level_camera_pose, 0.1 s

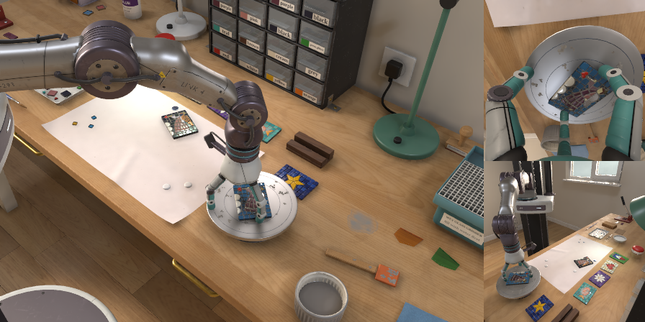R 10 738 659, -4 100 -1, 97 4 24, 97, tips 0 -52 124, 49 28 123, -50 29 123. Camera 1561, 2 69 72, 100 -2 0
R503684415496600499597504524097t500500500i500500500m500500500

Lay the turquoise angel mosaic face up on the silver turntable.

R502683415496600499597504524106t500489500i504503501m496502500
